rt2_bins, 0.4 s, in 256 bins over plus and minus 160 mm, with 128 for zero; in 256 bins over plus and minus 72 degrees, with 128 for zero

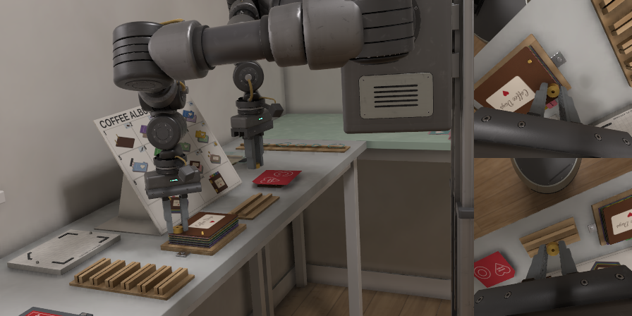R 375 -197 123, 0 0 -100, 37 93 0, 21. L 500 39 49, 0 0 -100, 88 47 0, 21. Base. Camera 42 1255 499, 24 -94 -24, -97 -23 -8

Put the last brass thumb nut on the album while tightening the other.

0 128 128 128 128 128 128 213 128 128 128 128 128 48 232 128 128 128
